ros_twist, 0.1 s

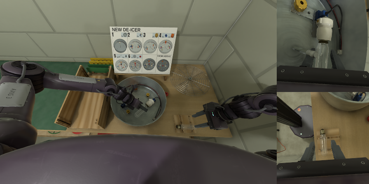R 274 -293 155, 0 38 -93, 100 0 0, 43. L 378 -25 42, -13 -66 -74, -56 -57 60, 41. Base. Camera 122 0 686, 51 2 -86, 3 -100 0

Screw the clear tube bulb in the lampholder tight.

right_twist: {linear: {x: 0.004, y: 0.004, z: 0.000}, angular: {x: 0.00, y: 0.00, z: 0.00}}
right_gripper: {position: 0.043}
left_twist: {linear: {x: 0.004, y: 0.010, z: -0.002}, angular: {x: -0.11, y: 0.09, z: -0.04}}
left_gripper: {position: 0.028}
cmd_vel: {linear: {x: 0.000, y: 0.000}, angular: {z: 0.00}}
